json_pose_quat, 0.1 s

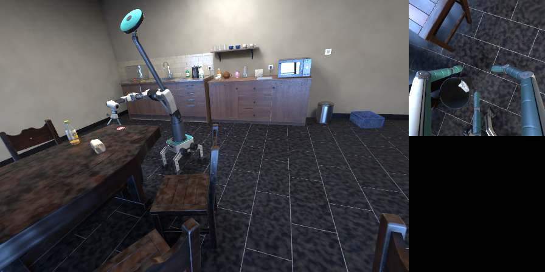R 602 -444 640, 26 -14 -96, -94 -25 -22, 82, tips 0 -48 199, 41 24 199, -41 24 199. Base. Camera 1259 1804 1375, -62 -67 -41, -70 71 -9
{"arm": {"position": [0.602, -0.444, 0.640], "rotation": [0.024, -0.777, 0.613, -0.145], "gripper": 0.082, "thumb": [0.000, -0.048, 0.199], "index": [0.041, 0.024, 0.199], "middle": [-0.041, 0.024, 0.199]}, "base": [0.000, 0.000, 0.000]}

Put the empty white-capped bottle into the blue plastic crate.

{"arm": {"position": [0.601, -0.454, 0.705], "rotation": [0.023, -0.777, 0.613, -0.144], "gripper": 0.083}}
